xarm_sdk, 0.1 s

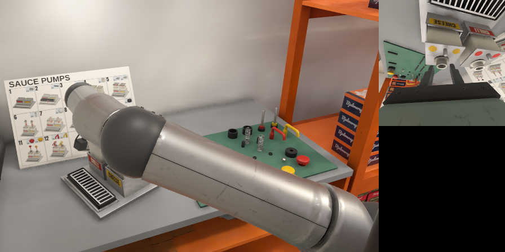R 641 254 964, 35 -46 -82, 79 61 -1, 39. Camera -176 382 1458, 81 -32 -48, -37 -93 -1
arm.set_servo_cartesian([641.3, 254.2, 964.0, -179.5, 35.0, 128.1])
arm.set_gripper_position(303)

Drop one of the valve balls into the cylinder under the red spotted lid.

arm.set_servo_cartesian([638.4, 244.4, 977.2, -179.9, 33.2, 126.4])
